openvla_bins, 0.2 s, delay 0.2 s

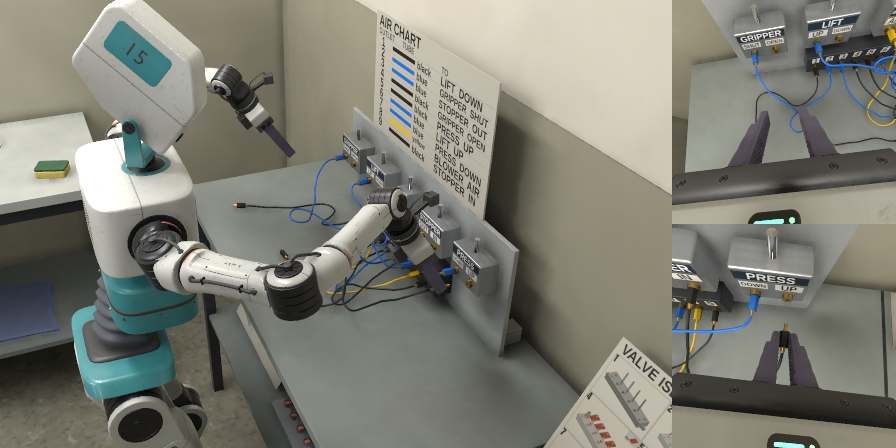R 217 128 1633, 45 65 61, 35 50 -79, 14. L -134 -206 2039, 53 58 62, 38 49 -78, 46. Base. Camera 2010, 1 -85 -52

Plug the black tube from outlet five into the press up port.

135 127 131 128 128 128 1 128 128 128 128 128 128 93 128 128 128
